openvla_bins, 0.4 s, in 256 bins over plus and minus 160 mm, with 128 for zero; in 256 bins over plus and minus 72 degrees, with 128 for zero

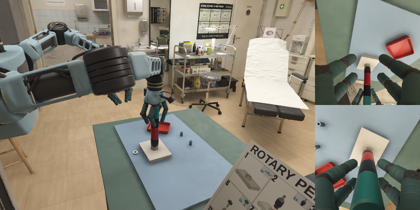R -11 60 790, -1 91 42, -65 31 -69, 32, tips 19 -24 131, 19 24 131, -19 24 131, -19 -24 131. L -166 -23 948, 31 95 2, 75 -26 61, 36, tips 19 26 131, 19 -26 131, -19 -26 131, -19 26 131. Base. Camera 1407, 2 -91 -41

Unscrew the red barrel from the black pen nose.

129 129 127 128 144 135 72 128 128 128 128 128 128 128 128 128 128 128 128 128 128 128 128 128 128 83 128 128 128 128 128 128 128 128 128 128 128 128 128 128 128
